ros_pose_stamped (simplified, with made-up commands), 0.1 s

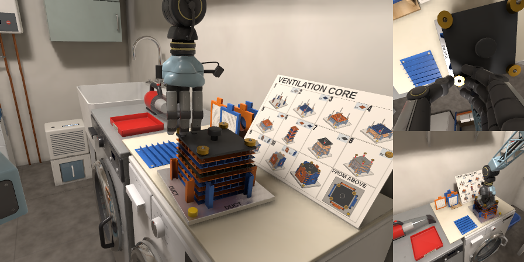R 549 -83 176, 0 0 -100, -63 -77 0, 21, tips 0 -21 175, 30 15 176, 0 23 178, -30 15 176. Base. Camera 92 -519 402, 71 60 -36, 65 -76 3
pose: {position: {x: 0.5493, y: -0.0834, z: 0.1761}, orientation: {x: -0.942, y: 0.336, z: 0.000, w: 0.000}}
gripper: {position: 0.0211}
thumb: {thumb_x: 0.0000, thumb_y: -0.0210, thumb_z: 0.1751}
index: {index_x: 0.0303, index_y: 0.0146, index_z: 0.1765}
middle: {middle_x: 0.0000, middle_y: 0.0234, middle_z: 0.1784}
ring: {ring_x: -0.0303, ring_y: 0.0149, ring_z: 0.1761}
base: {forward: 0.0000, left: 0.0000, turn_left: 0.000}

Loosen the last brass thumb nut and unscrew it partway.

pose: {position: {x: 0.5474, y: -0.0830, z: 0.1759}, orientation: {x: -0.990, y: 0.144, z: 0.000, w: 0.000}}
gripper: {position: 0.0063}
thumb: {thumb_x: 0.0000, thumb_y: -0.0114, thumb_z: 0.1721}
index: {index_x: 0.0303, index_y: 0.0136, index_z: 0.1765}
middle: {middle_x: 0.0000, middle_y: 0.0129, middle_z: 0.1755}
ring: {ring_x: -0.0303, ring_y: 0.0133, ring_z: 0.1763}
base: {forward: 0.0001, left: 0.0000, turn_left: 0.000}
